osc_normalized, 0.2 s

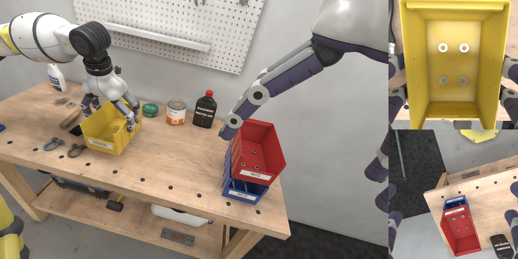R 571 -120 1356, 0 0 -100, -40 92 0, 202, tips 29 -117 235, 29 116 235, -29 116 235, -29 -116 235. L 478 521 1019, 13 10 -99, 63 -77 0, 142, tips 29 85 235, 29 -83 235, -29 -83 235, -29 84 234. Camera 284 -151 1532, 57 54 -62, 77 -62 16

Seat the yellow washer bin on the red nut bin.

[0.000, 0.000, 0.000, 0.000, 0.000, 0.000, -1.00, 0.000, 0.000, 0.000, 0.000, 0.000, 0.000, 0.000, 0.000, 0.000, 0.000, 0.000, 0.000, 0.040, -0.053, 0.039, 0.000, 0.000, 0.000, -0.26, 0.000, 0.000, 0.000, 0.000, 0.000, 0.000, 0.000, 0.000, 0.000, 0.000, 0.000, 0.000]
